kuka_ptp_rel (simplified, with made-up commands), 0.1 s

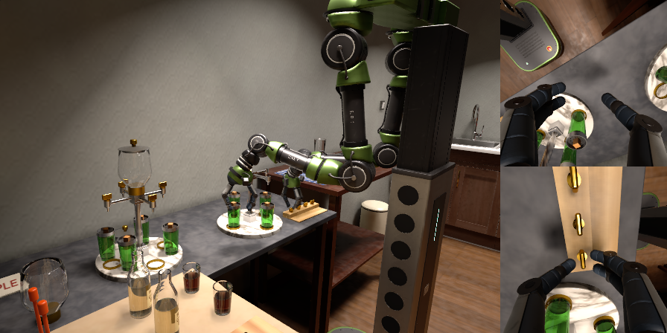R joints -28 -3 91 -20 -59 -145, 451 -52 60, -8 0 -100, -100 2 8, 23, tips 0 -20 146, 12 18 147, -12 21 146. L joints 17 -16 122 -25 -74 -142, 379 360 174, 0 0 -100, 57 82 0, 53, tips 0 36 146, 12 -34 146, -12 -34 147. Torso joints 770. Base. Camera -464 1181 608, 68 -70 -23, -71 -70 2

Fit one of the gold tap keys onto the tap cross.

R: PTP_REL {A1 -0.07, A2 0.07, A3 -0.58, A4 -0.16, A5 0.45, A6 0.29}
R: GRIP(13.5)
R: SET_thumb({thumb_x 0.0, thumb_y 1.3, thumb_z 0.0})
R: SET_index({index_x 0.0, index_y -1.4, index_z 0.0})
R: SET_middle({middle_x 0.0, middle_y -0.9, middle_z 0.0})
L: GRIP(53.0)
